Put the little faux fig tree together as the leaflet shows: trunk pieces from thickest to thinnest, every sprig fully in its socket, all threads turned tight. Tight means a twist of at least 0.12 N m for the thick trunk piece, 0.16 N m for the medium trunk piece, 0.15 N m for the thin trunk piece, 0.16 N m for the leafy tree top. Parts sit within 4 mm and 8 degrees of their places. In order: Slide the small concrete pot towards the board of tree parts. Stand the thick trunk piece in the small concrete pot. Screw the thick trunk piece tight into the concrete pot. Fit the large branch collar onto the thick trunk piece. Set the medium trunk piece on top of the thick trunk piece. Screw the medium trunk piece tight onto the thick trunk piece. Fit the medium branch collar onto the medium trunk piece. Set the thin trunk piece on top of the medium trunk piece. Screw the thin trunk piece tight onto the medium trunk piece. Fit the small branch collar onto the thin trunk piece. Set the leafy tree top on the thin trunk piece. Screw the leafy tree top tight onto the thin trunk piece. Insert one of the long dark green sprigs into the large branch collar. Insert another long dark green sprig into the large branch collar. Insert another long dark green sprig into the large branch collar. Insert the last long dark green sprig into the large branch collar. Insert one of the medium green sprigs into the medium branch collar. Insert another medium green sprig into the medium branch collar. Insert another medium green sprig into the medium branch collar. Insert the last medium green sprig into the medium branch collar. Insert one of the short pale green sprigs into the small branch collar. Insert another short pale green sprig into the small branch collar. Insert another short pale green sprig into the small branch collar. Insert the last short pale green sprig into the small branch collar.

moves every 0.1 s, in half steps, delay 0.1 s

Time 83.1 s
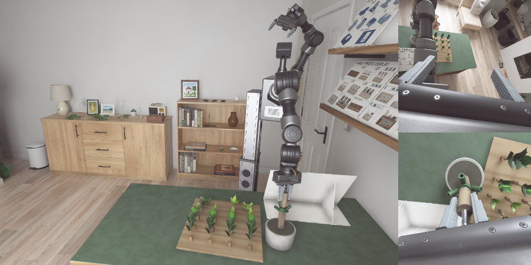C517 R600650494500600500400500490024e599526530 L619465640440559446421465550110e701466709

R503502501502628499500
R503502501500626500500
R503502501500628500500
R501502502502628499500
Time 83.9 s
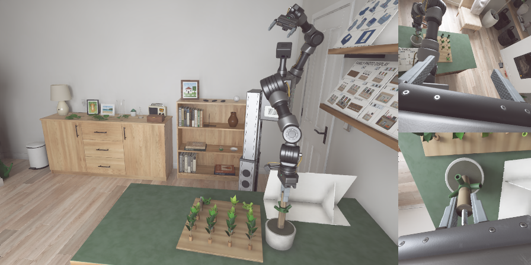C517 R600650494500600500513500599024e587530533 L619465640440559446421465550110e701465708

R503502501499628498500
R503502501500626500500
R503502501500620500500
R503502501500576500500
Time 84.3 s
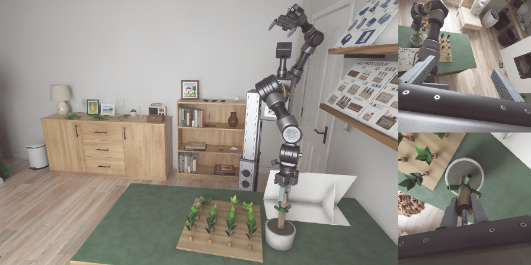C517 R600650494500600500586500551024e583533534 L619465640440559446421465550110e701465708

R501502502500530500500
hold
hold
hold
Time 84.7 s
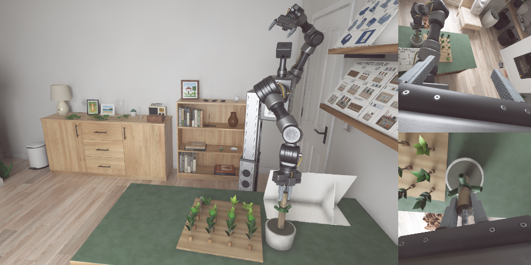C517 R600650494500600500598500519024e582534534 L619465640440559446421465550110e701465708

R503502501500450500511e513494495
R503502501500400500500
R501502502500376500500
R500498500500376500500
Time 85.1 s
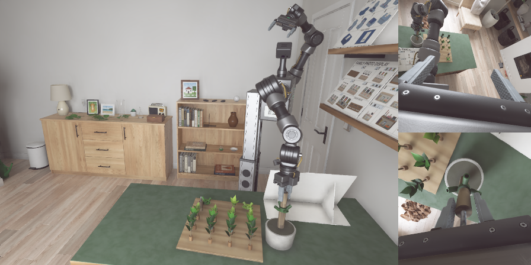C517 R600650494500600500580500560035e584533534 L619465641440559446421465550110e701465709

R500498500500376500500
R500498500500376500500
R498498501500374500500
R500498500500376500500
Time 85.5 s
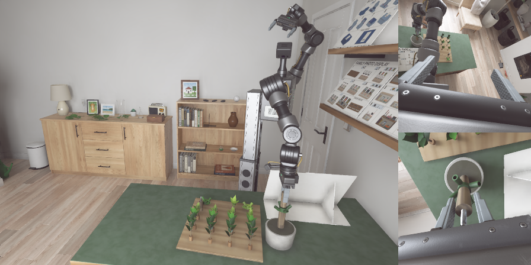C517 R600650494500600500504500600035e587531533 L619465640440559446421465550110e701465709

R501500502500376500500e530486493
R501500502500374500500
R500500500500376500500
R502498499500378500500
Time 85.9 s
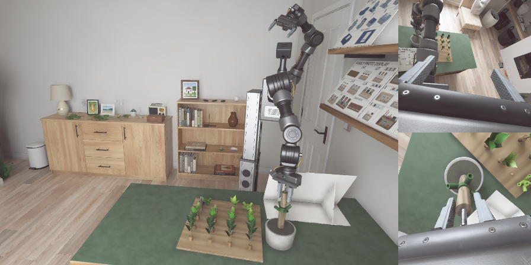C517 R600650494500600501426500567035e593528532 L619465640440559446421465550110e701466709

R500498500500374500500
R500498500499374498500e538490492
R498500501499374498500
R500500500500376500500
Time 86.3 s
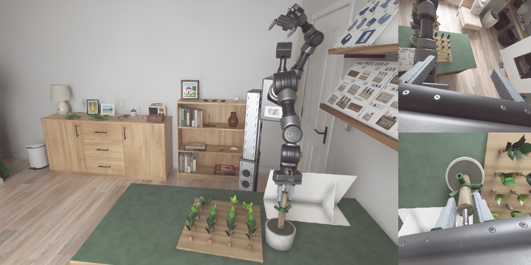C517 R600650494500600500401500485035e599526530 L619465640440559446421465550110e701465709

R500500500500376500500
R500498500500374500500
R500498500499376498500
R500498500499376498500e544504492
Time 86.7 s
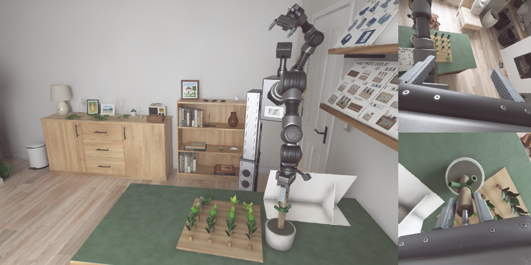C517 R600650494500600500450500414035e607525529 L619465640440559446421465550110e701465709

R500500500500376500500
R501500502500374500500
R503500501500376500500
R500498500500392500464e516504498
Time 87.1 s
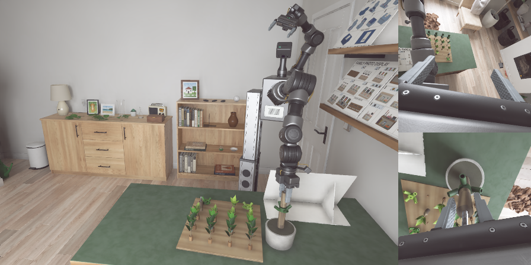C517 R600650494500600500535500406035e616527527 L619465640440559446421465550110e702465708

R498498501500474500500
R498500501499566498500
R500500500500616500500
R500500500500628500500
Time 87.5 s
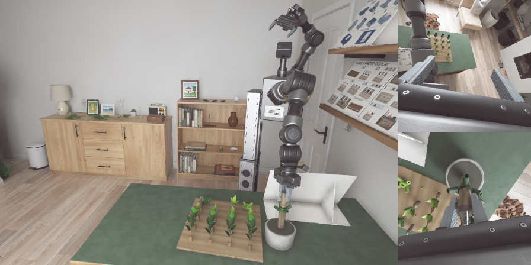C517 R600650494500600500535500406025e615526527 L619465641440559446421465550110e702465708

R500500500500626500500
R501500502500626500500
R501500502500626500500e464500507
R501500502500628500500
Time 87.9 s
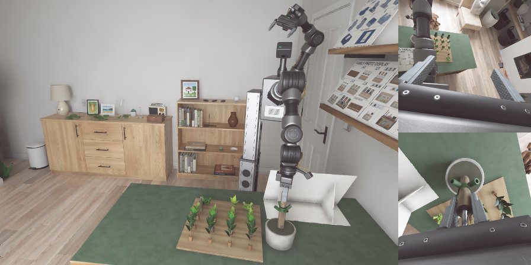C517 R600650494500600500449500414024e606525529 L619465640440559446421465550110e702465708

R501500502500626500500
R501500502500626500500
R501500504500626500500
R501500504500626500500
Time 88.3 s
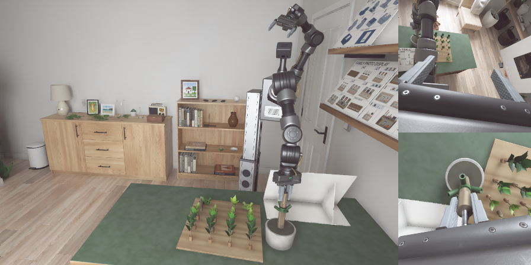C517 R600650494500600500401500486024e598526530 L619465640440559446421465550110e701465708

R501500504500628500500
R501500504500626500500e476510505
R503500503500624500500
R503500503500626500500
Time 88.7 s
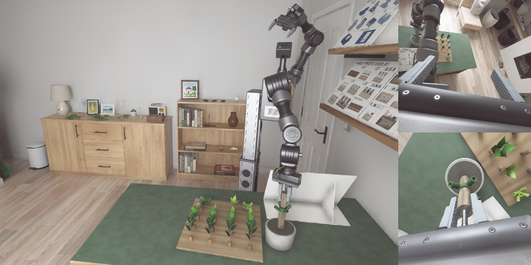C517 R600650494500600500428500569024e591528532 L619465640440559446421465550110e702465708

R503500503500626500500
R503500503500626500500
R503500503500626500500
R504500500500626500500
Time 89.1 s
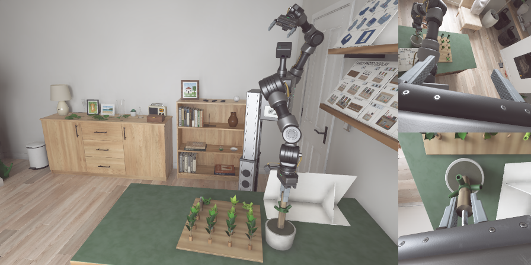C517 R600650494500600500508500600024e586531533 L619465640440559446421465550110e702465708

R504500500500628500500
R504500500500626500500
R504500499500626500500
R504500499500626500500
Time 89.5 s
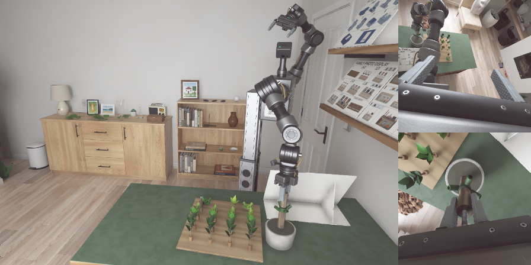C517 R600650494500600500584500555024e583534534 L619465641440559446421465550110e702465708

R504500499500626500500
R502500499500618500500
R502500499500574500500
R502500499500532500500
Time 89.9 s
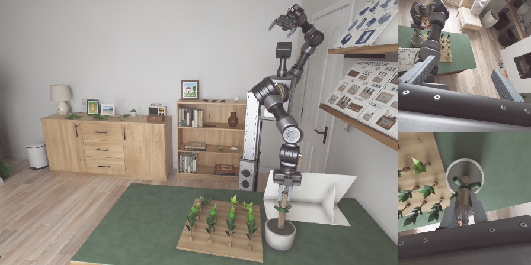C517 R600650494500600500597500475024e580536535 L619465640440559446421465550110e702465708

hold
hold
R502500499500450500511
R502500499500400500500
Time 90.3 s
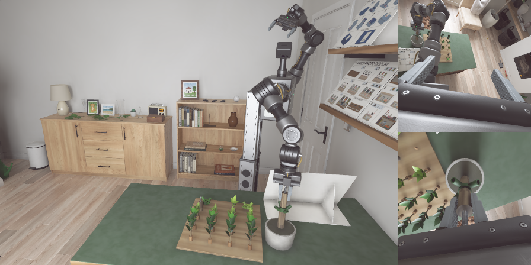C517 R600650494500600500596500471024e580536535 L619465641440559446421465550110e702465708

R502500499500374500500
R502500499502372499500
R500500500502374499500e519484495
R498500501500374500500
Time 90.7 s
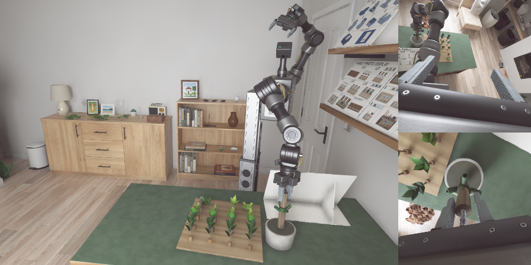C517 R600650494500600501584500554035e582535534 L619465640440559446421465550110e702465708

R498498501500374500500
R500498500499376498500
R500498500499374498500
R500500500500376500500
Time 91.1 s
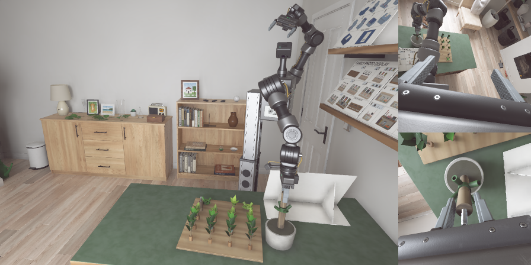C517 R600650494500600501511499599035e586532533 L619465640440559446421465550110e701465708

R500500500498376501500
R500500500498374501500
R501498502500372500500
R501498502500376500500
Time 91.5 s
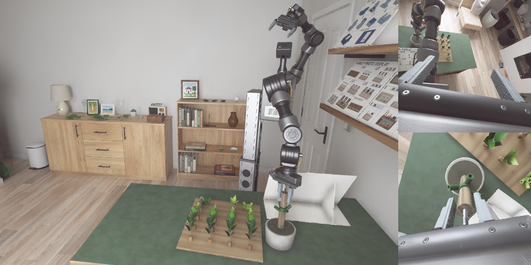C517 R600650494500600500429500571035e590529532 L619465640440559446421465550110e701465708

R501498502500374500500e534484494
R500500500500376500500
R500500500500376500500
R500500500499376498500
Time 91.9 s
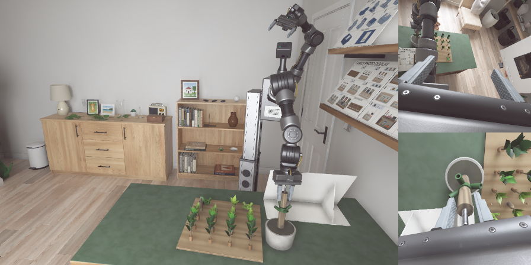C517 R600650494500600500401500489035e596527531 L619465640440559446421465550110e701465708

R500500500500374500500
R500498500500374500500e542494493
R500498500500374500500
R501500502500376500500
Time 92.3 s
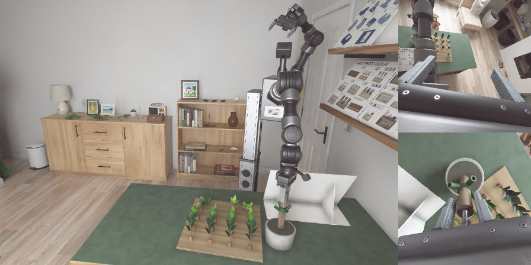C517 R600650494500600500446500416035e604526529 L619465640440559446421465550110e701465708

R501500502500376500500
R500498500502374499500
R500498500502376499500e545508494
R500500500499390498464
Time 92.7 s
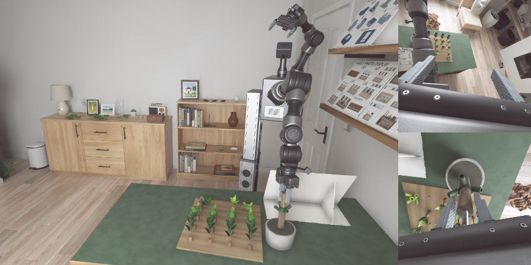C517 R600650494500600500531500405035e612526528 L619465640440559446421465550110e701465708

R500500500499474498500
R500498500500566500500
R500500500500616500500
R500500500500626500500
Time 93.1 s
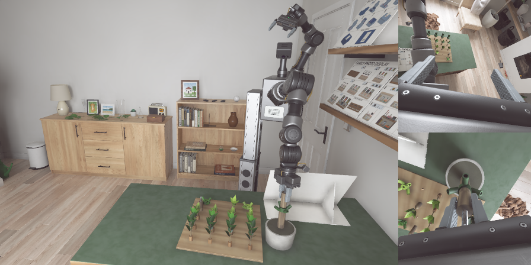C517 R600650494500600500532500405025e614527528 L619465640440559446421465550110e701466709

R500500500500626500500e462496506
R501500502500626500500
R501500502500628500500
R501500502500628500500
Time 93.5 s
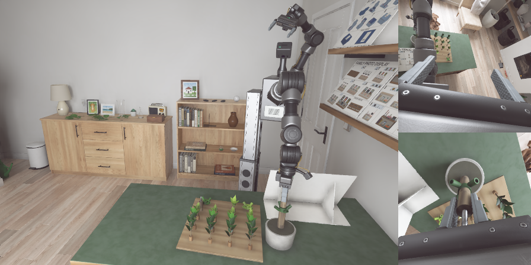C517 R600650494500600500446500416024e606526529 L619465640440559446421465550110e701465708

R501500502500626500500
R501500502500626500500
R501500502502626499500
R501500504502626499500e472510506
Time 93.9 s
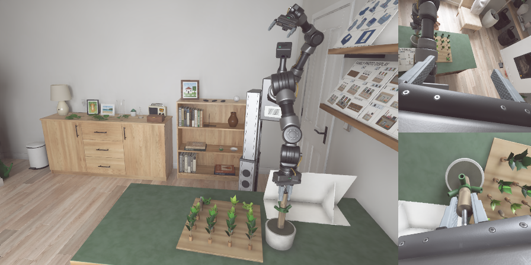C517 R600650494500600500401500489024e597527530 L619465640440559446421465550110e702465708

R501500504500628500500
R503500503500626500500
R503500503502626499500
R503500503500626500500
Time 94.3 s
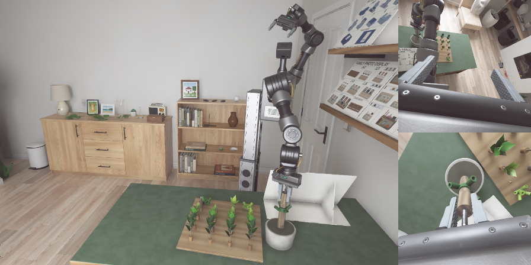C517 R600650494500600500430500571024e591529532 L619465640440559446421465550110e701465709

R503500503500626500500
R503500501500624500500
R503500501500626500500
R503500501500626500500
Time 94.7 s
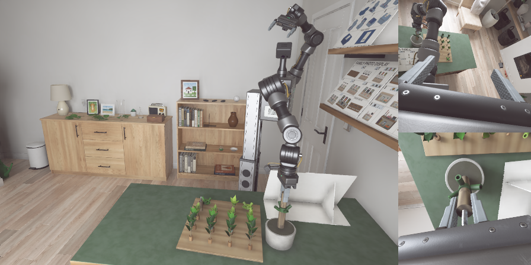C517 R600650494500600500512500599024e586532533 L619465640440559446421465550110e701465709

R503500501499626498500
R503500501500628500500
R504500500500626500500
R502500499500624500500
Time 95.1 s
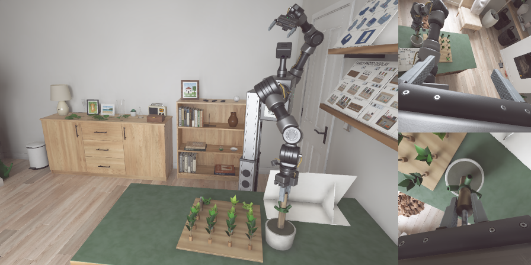C517 R600650494500600500585500552024e582534534 L619465640440559446421465550110e701465709

R502500499500626500500
R502500499500618500500
R502500499500578500500
R502500499500530500500
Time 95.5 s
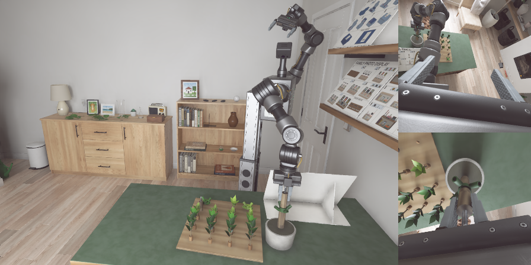C517 R600650494500600500596500472024e580537535 L619465641440559446421465550110e701465709

hold
hold
R502500499500450500511
R502500499500400500500
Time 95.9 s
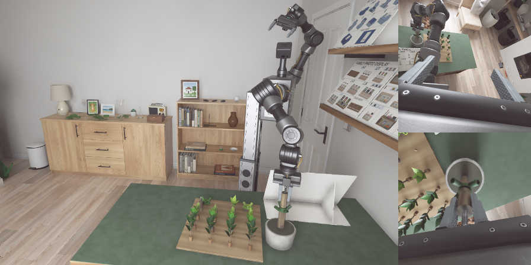C517 R600650494500600500595500468024e580537535 L619465641440559446421465550110e701465709

R502500499500374500500e516482496
R502500499500372500500
R500500500500374500500
R500498500500374500500
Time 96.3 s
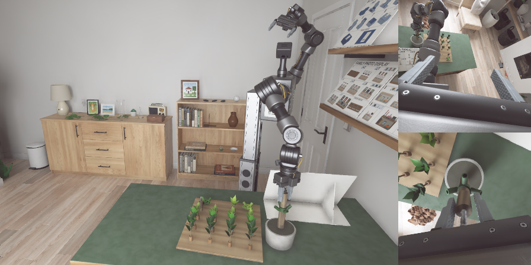C517 R600651494500600500586500552035e582535534 L619465640440559446421465550110e701465709

R498498501500374500500
R498498501500372500500
R501500502499374498500
R501500502500374500500
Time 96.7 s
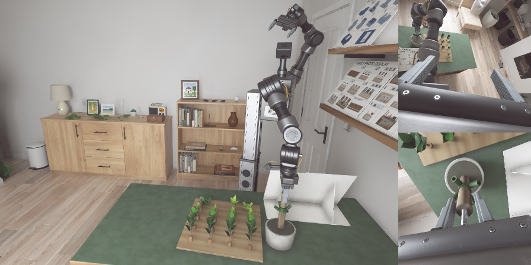C517 R600650494500600500513500599035e585532533 L619465640440559446421465550110e701465709

R502500499500374500500
R502498499500374500500
R500498500500376500500e530484493
R499500503500376500500
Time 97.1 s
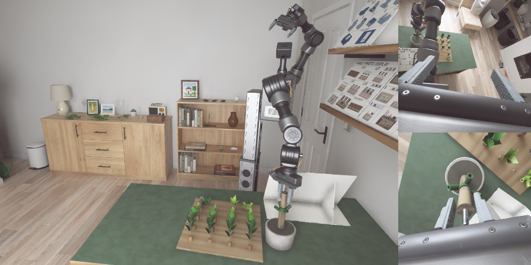C517 R600650494500600500431500572035e589530532 L619465640440559446421465550110e701465709

R501500502500374500500
R500498500499374498500
R500498500499374498500
R498500501500376500500
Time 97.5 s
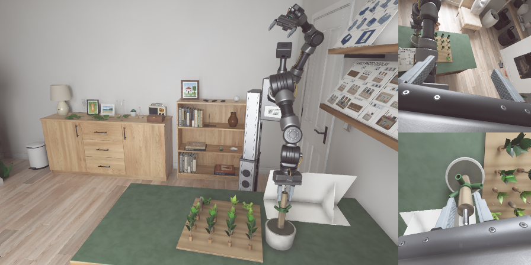C517 R600650494500600500400500491035e595527531 L619465640440559446421465550110e701465708

R500500500500376500500e540494492
R500500500500376500500
R502498499500374500500
R501500502500374500500
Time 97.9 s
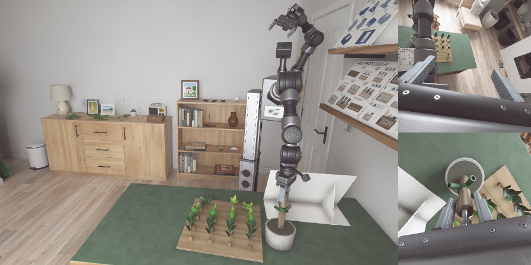C517 R600651494500600500444500417035e603526529 L619465640440559446421465550110e701465708

R500498500499376498500
R498500501499374498500
R500498500500374500500e548508493
R501500502500390500464
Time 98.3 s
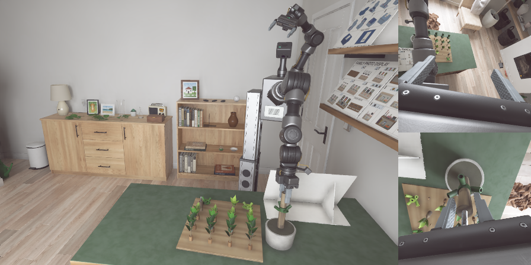C517 R600651494500600500530500405035e611526528 L619465640440559446421465550110e701465708

R502498499500474500500
R500500500500564500500
R500500500500616500500
R497500503500626500500
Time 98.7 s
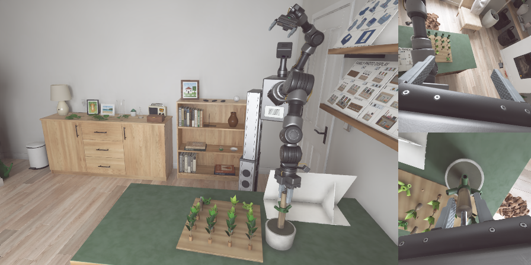C517 R600650494500600500530500405033e614527528 L620465640440559446421465550110e701465708

R498500501500626500500
R500500500500626500500
R501500502500626500500e462500508
R501500502500626500500
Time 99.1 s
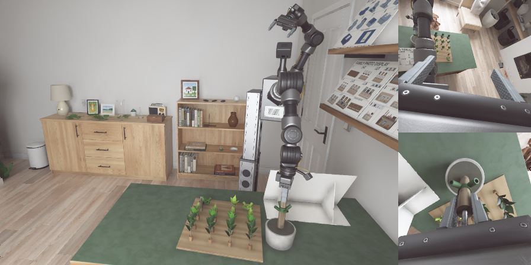C517 R600651494500600500445500417024e604526529 L619465640440559446421465550110e701465708

R501500502500626500500
R501500504500626500500
R501500504500626500500
R501500504500624500500
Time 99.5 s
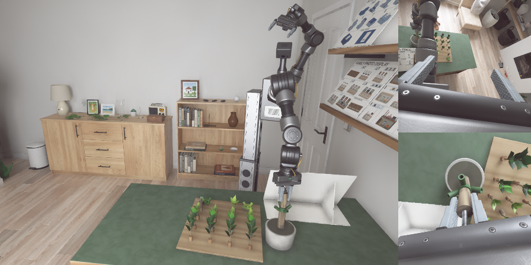C517 R600651494500600500400500492024e597527530 L619465640440559446421465550110e701465708

R501500504500624500500e476510505
R501500504500626500500
R503500503500626500500
R503500503500628500500
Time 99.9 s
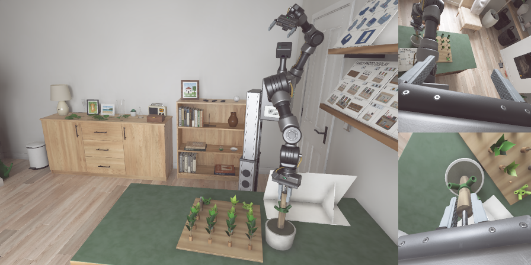C517 R600651494500600500431500572024e591529532 L619465640440559446421465550110e702465708

R503500503500628500500
R503500503500626500500
R505500502500626500500
R504500500500626500500
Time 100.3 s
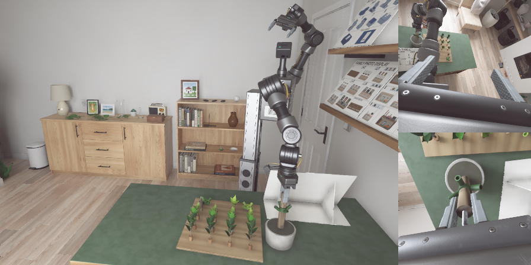C517 R600651494500600500514500599024e586532533 L619465640440559446421465550110e702465708

R504500500500626500500
R504500500500626500500
R504500499500624500500
R504500499500626500500
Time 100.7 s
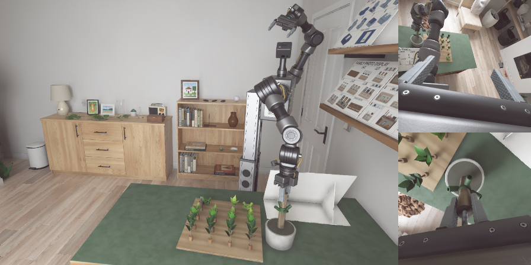C517 R600651494500600500586500551024e582534534 L619465640440559446421465550110e702465708

R504500499500628500500
R502500499500618500500
R502500499500574500500
R502500499500530500500
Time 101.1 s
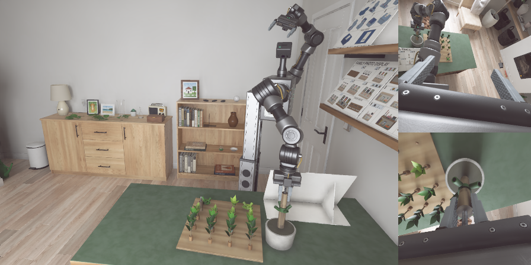C517 R600651494500600500595500470024e580537535 L619465641440559446421465550110e702465708

hold
hold
R502500499500452500511
R502500499500406500500
